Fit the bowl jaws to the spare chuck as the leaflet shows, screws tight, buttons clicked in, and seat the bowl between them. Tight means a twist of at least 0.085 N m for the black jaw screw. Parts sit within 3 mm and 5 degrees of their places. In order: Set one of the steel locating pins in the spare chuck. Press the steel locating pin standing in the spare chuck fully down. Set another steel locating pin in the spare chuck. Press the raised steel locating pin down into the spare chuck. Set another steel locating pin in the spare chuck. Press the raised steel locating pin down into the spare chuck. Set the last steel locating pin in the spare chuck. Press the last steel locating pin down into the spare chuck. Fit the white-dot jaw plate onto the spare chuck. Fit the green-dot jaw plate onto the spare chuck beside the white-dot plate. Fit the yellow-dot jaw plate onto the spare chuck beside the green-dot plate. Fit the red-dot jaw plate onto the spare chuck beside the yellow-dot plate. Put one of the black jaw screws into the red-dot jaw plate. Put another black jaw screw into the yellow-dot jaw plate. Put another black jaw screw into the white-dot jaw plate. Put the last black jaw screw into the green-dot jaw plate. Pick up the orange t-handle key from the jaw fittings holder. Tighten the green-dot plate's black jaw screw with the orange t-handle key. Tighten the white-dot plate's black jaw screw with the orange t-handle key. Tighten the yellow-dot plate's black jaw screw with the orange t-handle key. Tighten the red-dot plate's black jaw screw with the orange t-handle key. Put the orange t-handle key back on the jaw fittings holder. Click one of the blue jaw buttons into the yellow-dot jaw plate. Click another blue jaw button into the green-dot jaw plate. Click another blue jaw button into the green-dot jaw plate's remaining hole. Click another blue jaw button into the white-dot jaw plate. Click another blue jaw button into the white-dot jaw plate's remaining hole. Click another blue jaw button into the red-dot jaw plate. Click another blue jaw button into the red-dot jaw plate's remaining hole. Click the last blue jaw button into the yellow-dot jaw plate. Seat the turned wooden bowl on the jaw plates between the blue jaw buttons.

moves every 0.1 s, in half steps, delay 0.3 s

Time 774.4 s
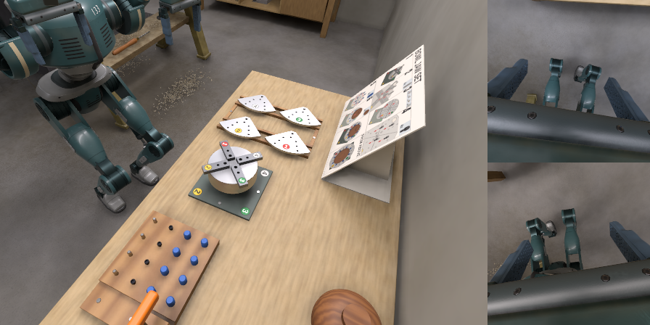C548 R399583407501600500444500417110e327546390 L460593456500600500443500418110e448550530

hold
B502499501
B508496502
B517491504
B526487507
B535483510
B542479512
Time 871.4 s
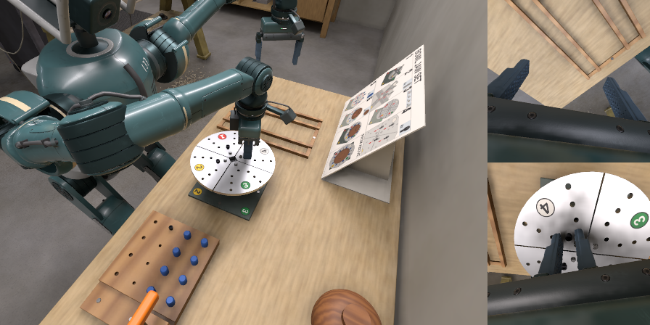C548 R508627372501600501495501400018e456566317 L531608449500600500401500485106e490572509

R484462483500510500500
R466472466500516500500
R444488447500516500500
R428500431500516500500e434488430
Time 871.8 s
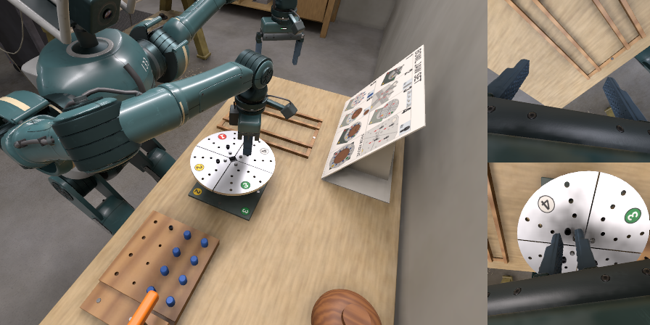C548 R507622371501600501494501400018e455564317 L531608449500600500401500485106e490572509

R423512426500514500500e427494428
R423518426498512500500e426502430
R425524426498512502500e424512432
R425530428500512502500e421520435
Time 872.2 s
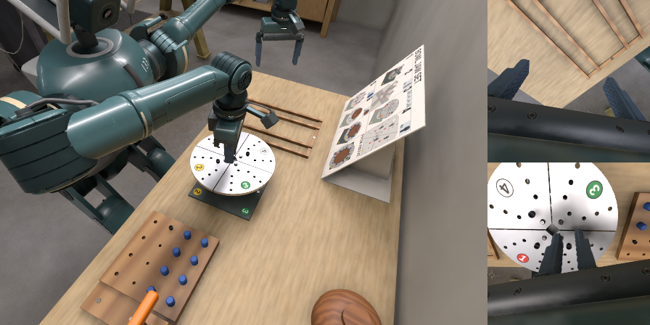C548 R496620360502600501482501402018e445561306 L531608449500600500401500485106e490572509

R426536430500512502500e420528439
R428540431500512500500e419534444
R431550433498514500500e420540450
R438560442498514500500e430542460
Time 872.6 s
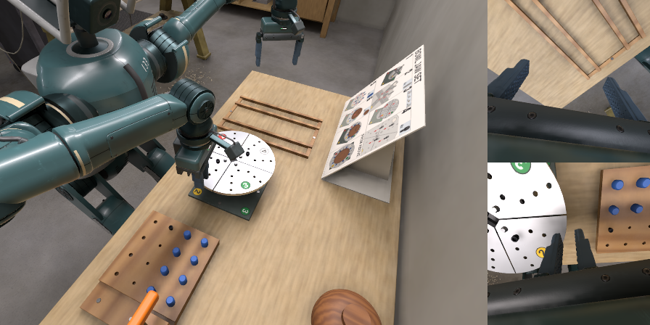C548 R480626344502600500474501404018e429563292 L531608449500600500401500485106e490572509

R454568457498516502500
R472568473500514502500
R487556486
R497540497
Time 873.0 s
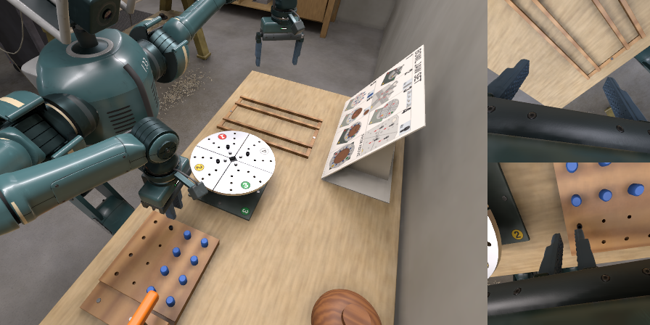C548 R467637331502600500464500407018e412571281 L530608449500600500401500485106e490572509

R500520500
hold
hold
R500498500500500500481
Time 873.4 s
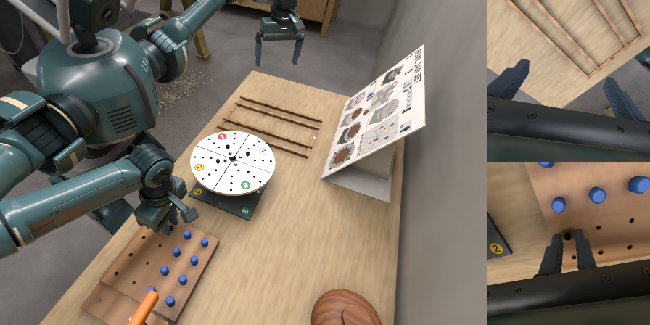C548 R464647329501600500460500409018e409578278 L531608449500600500401500485106e490572509

hold
hold
hold
hold
R500486500
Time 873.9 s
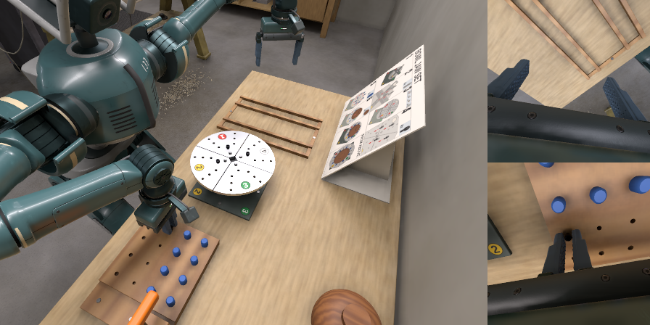C548 R464647329501600500460500408008e409578278 L531608449500600500401500485106e490572509

R502468500
R512446508500506500500e502470512
R525430519500514500500
R544426536500518500500
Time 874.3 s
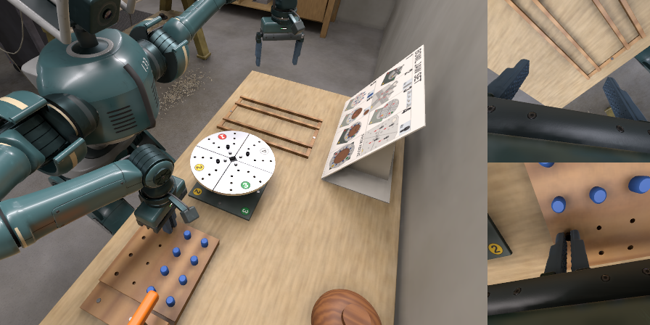C548 R464646329501600500460500408008e409578278 L531608449500600500401500485106e490572509

R559432547500518500500
R571444554500516500500
R576450558500514500500e575456556
R578458559500514500500e574460562
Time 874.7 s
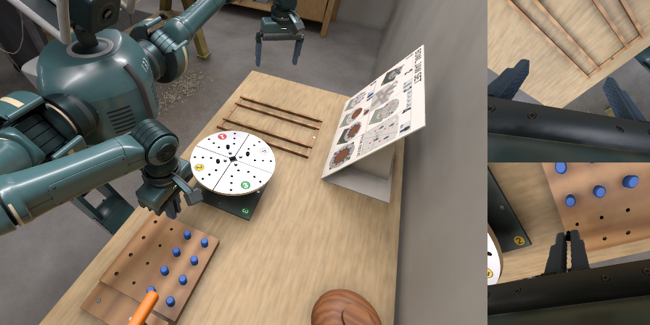C548 R469633332501600500453500412008e413570282 L530608449500600500401500485106e490572509

R580462561500514498500e573470564
R581472563502516498500e573482564
R579482563502516500500e569488567
R564500550502518500500
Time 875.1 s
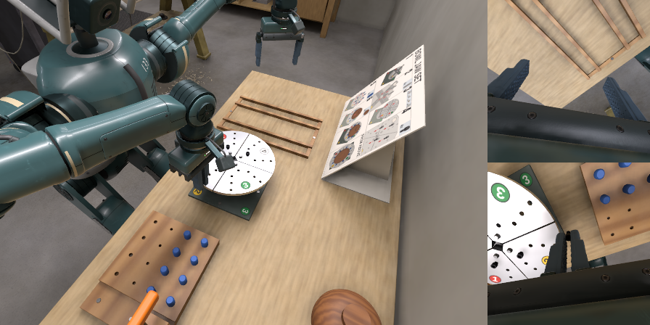C548 R484622344500600499443500418008e428561293 L531608449500600500401500485106e490572509

R544518534500518498500
R524526515500514498500
R509526504
R502516500
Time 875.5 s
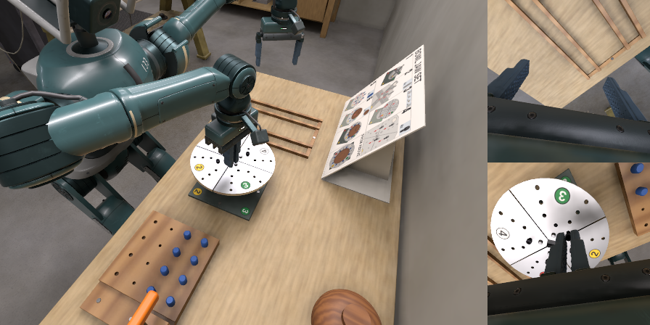C548 R500619357500600500434500425008e443559307 L531608449500600500401500485106e490572509

hold
hold
R500506500
R500510500
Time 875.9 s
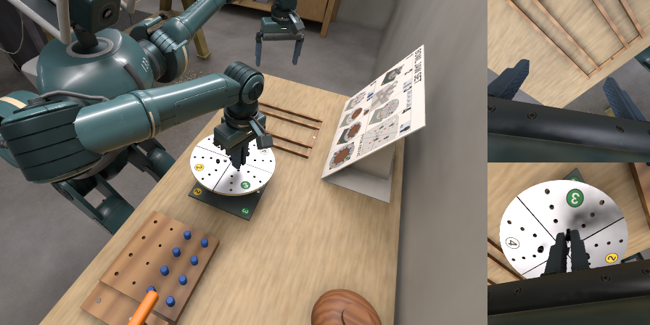C548 R503623359501600500429501429008e446560309 L531608449500600500401500485106e490572509

R498512500
R498512500
R500512500
R500512500
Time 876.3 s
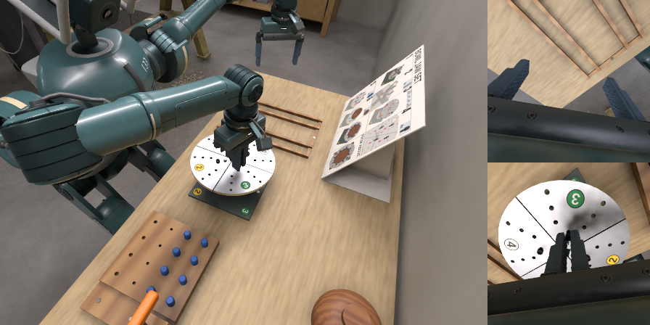C548 R503625359501600500429501429008e446561309 L531608449500600500401500485106e490572509

R500510500
R500508500
hold
hold
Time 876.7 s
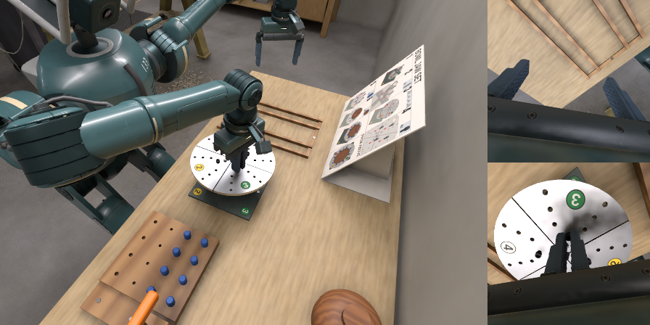C548 R503627359501600500429501429008e447562308 L531608449500600500401500485106e490572509

R500500500
hold
hold
hold
R500500500500500500526
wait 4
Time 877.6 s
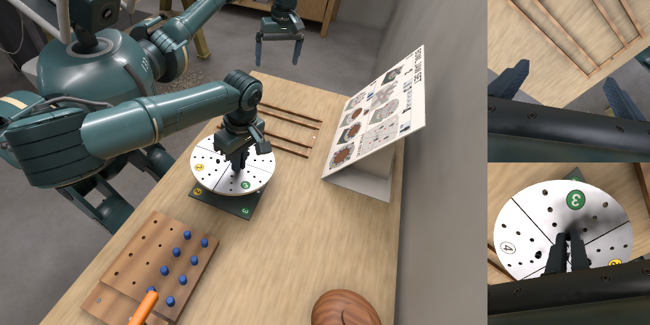C548 R503627359501600500429501429015e447562308 L531608449500600500401500485106e490572509

hold
hold
R500486500
R500470498
R492460483500518500500
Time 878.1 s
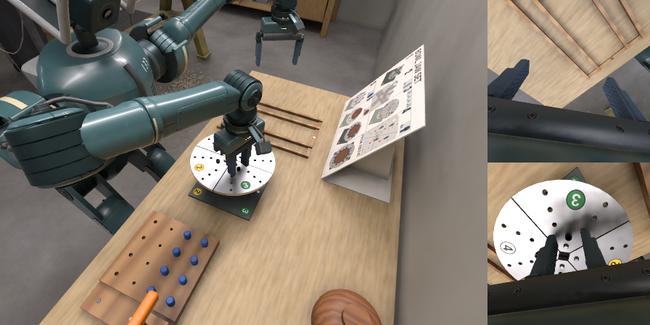C548 R503627359501600500429501429034e447562308 L531608449500600500401500485106e490572509

R482460463500538500500
R470466435500546500500
R459474415500544500500e432486451
R455482403502540500500e423494445
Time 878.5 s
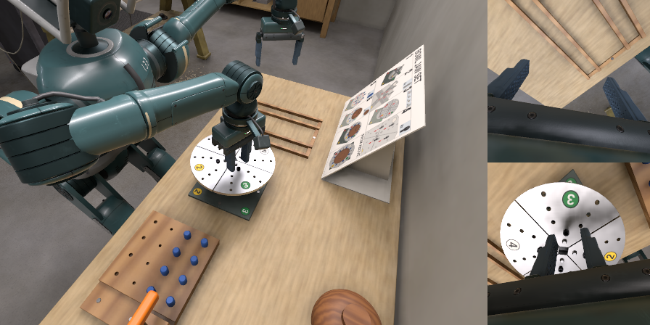C548 R502621357501600500424501435034e445560308 L531608449500600500401500485106e490572509

R453484402500534500500e423502447
R454486401500530502500e426510450
R454488401500528502500e427514454
R454490401500526502500e428518458
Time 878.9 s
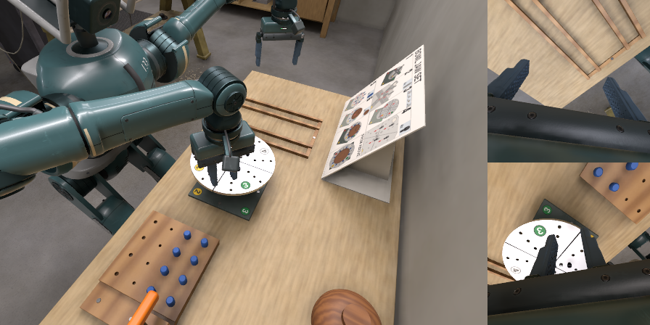C548 R494616339502600501408502461034e432557298 L531608449500600500401500485106e490572509

R454490401498526500500e429522464
R454492401498526500500e432526467
R453494402500528500500e435528471
R454494399500530500500e438526476
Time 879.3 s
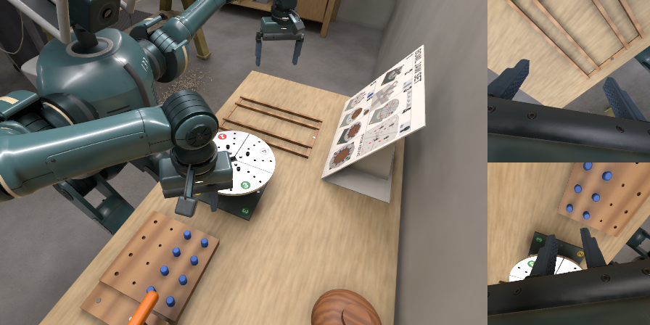C548 R484613318501600501402501480034e416560288 L531608449500600500401500485106e490572509

R454494399500530500500
R454496401498534502500
R455502403498538502500
R462512418498544500500
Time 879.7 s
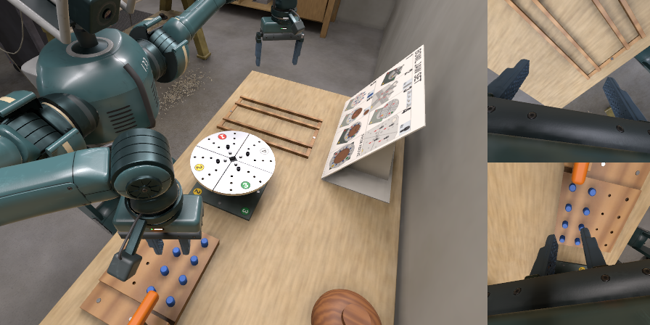C548 R475612297502600500400502501034e402566282 L531608449500600500401500485106e490572509

R473520438500548500500
R487520466500534500500
R495514487498514500500
R500506500498502500500
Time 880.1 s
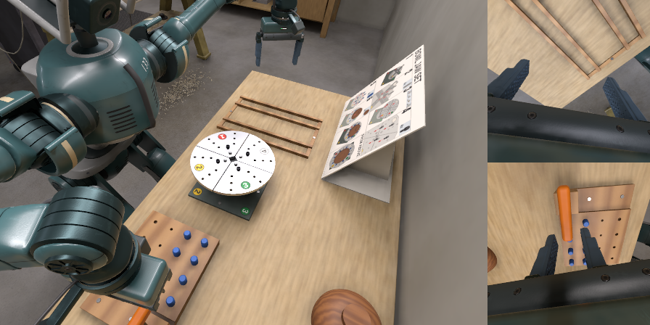C548 R466614277502600500406501534034e391574278 L530608449500600500401500485106e490572509

R500502502
hold
R500500500500500500500
R500502500
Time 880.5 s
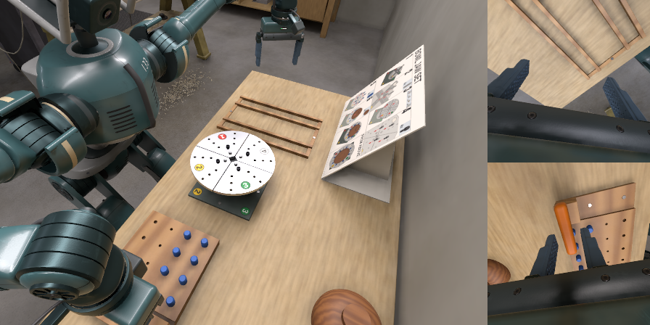C548 R465615276501600500408501540034e390575278 L531608449500600500401500485106e490572509

R502520500
R503542497
R503560497
R502564500e498532490
R500560500e498532490
R500548500500502500500e496528493
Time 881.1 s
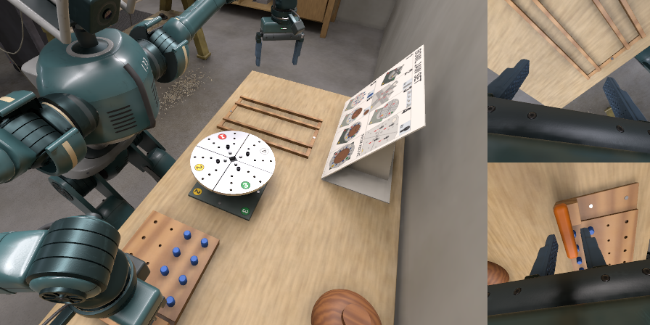C548 R465620276501600500408501540034e390577277 L531608449500600500401500485106e490572509

R500530500
hold
hold
hold
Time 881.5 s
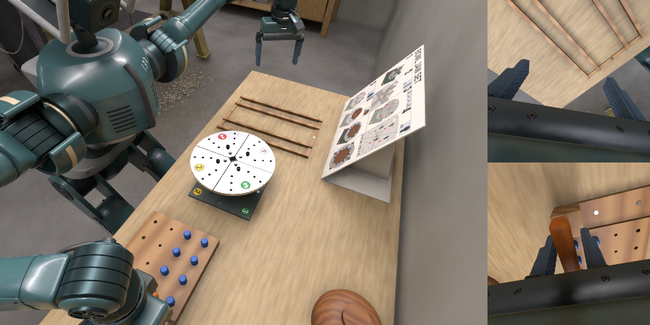C548 R466632275501600500409501541034e390583276 L531608449500600500401500485106e490572509

R500500500500500500466
hold
hold
hold
